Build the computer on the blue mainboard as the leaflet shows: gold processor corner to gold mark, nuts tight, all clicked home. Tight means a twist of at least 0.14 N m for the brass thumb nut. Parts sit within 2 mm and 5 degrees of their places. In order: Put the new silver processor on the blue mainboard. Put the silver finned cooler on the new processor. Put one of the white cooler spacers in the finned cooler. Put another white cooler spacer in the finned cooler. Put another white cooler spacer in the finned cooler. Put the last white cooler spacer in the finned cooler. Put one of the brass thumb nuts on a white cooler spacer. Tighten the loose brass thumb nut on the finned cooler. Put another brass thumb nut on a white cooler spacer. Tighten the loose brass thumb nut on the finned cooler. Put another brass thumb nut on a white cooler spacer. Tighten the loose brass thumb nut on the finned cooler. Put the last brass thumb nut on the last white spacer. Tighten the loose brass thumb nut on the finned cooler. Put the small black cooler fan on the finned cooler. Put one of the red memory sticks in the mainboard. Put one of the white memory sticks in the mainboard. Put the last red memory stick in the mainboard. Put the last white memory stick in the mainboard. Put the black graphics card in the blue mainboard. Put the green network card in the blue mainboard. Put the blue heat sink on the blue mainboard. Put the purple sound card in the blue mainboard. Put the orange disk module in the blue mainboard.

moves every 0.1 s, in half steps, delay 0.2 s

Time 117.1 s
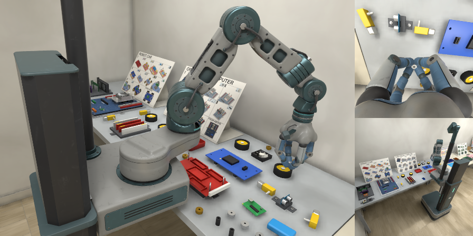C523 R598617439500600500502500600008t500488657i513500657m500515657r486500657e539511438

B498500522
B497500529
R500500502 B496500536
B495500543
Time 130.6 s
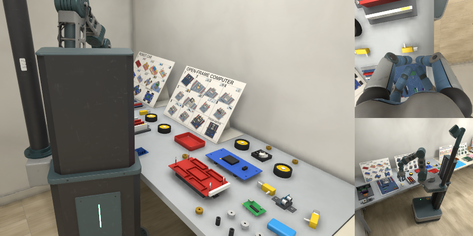C523 R412612566500600500405500531019t500481657i519500657m500519657r481500657e403503510

R502500500 B502500456
B502500451
B503500446
R502500500500502500500 B504500442
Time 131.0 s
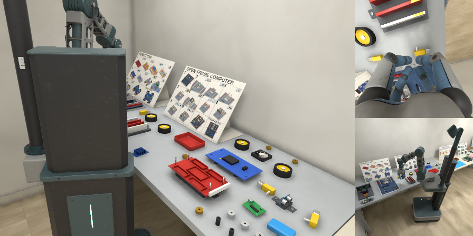C523 R424612568500600500409500541019t500481657i519500657m500519657r481500657e409503513

B503500438
B503500434
B504500430
B504500427
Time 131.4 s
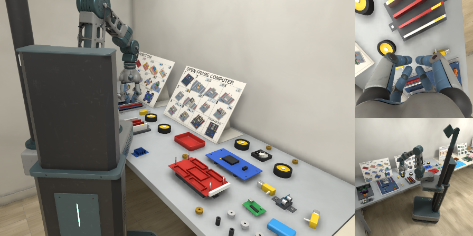C523 R448612568500600500419500559019t500481657i519500657m500519657r481500657e423503518

B504500424
B504500422
B504500419
B505500418
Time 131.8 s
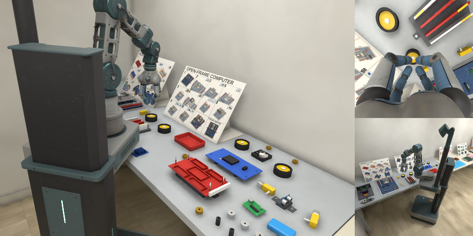C523 R474612563500600500435500576019t500481657i519500657m500519657r481500657e439503520

B505500417
B504500416
B504500415
B505500416
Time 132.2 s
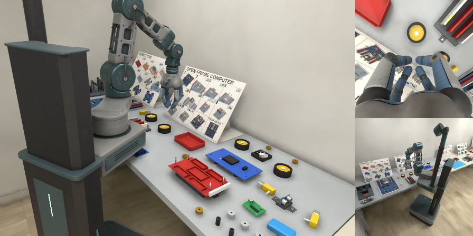C523 R500612551500600500456500590019t500481657i519500657m500519657r481500657e456503518

B505500417
B504500418
B504500419
B505500421
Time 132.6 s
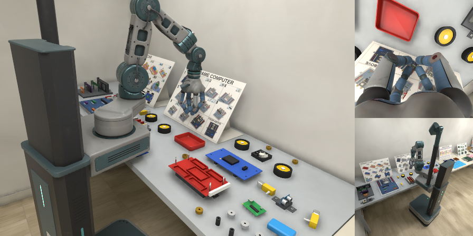C523 R524612532500600500480500598019t500481657i519500657m500519657r481500657e472503512

B505500424
B504500427
B503500430
B503500434
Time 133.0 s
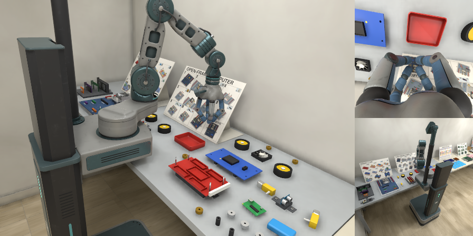C523 R540612510500600500504500600019t500481657i519500657m500519657r481500657e485503503

B504500438
B504500443
B503500448
B502500453
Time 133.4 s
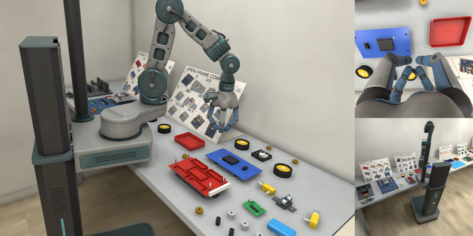C523 R549612489500600500524500597019t500481657i519500657m500519657r481500657e493503493

B502500458
B502500463
R500500502 B502500469
B502500475
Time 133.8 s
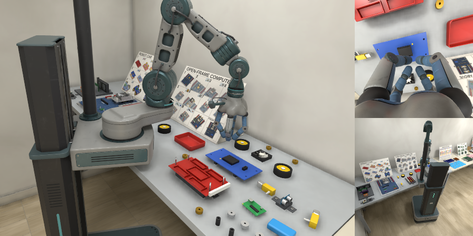C523 R553612473500600500538500593019t500481657i519500657m500519657r481500657e498503485

B502500481
B501500487
B500500493
hold
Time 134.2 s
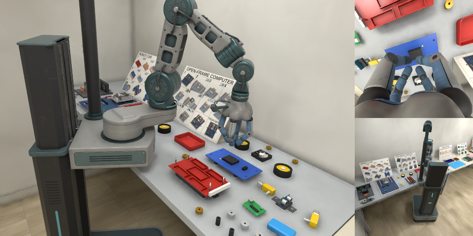C523 R555612465500600500544500590019t500481657i519500657m500519657r481500657e500503482

hold
hold
R510500502500498500500 B500500500
R525502504500496500500
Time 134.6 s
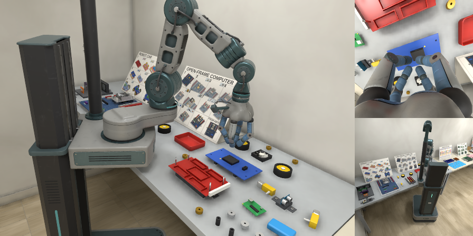C523 R555612464500600500545500589019t500481657i519500657m500519657r481500657e500503481

R548504509500494500500
R569506512500492500500
R592508516500488500500
R608510520500484500500
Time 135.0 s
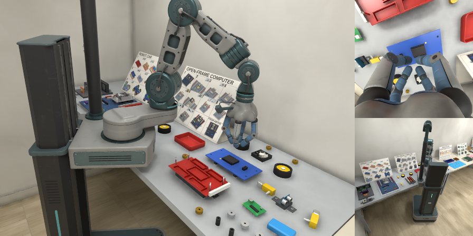C523 R562613465500600500542500591019t500481657i519500657m500519657r481500657e508505480

R617510523500484498500
R619510524502484498500
R619510524502484498500
R619512522502484498500
